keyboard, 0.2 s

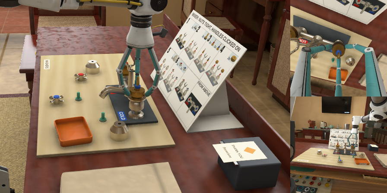R 6 519 1056, 0 100 0, 6 0 -100, 52, tips 0 -32 200, 28 17 200, -28 16 200. Base. Camera 626, 3 45 89, 100 -6 0

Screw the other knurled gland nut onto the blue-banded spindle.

> d1 q12 x9 thumb 0 7 0 index -5 -3 0 middle 4 -4 0
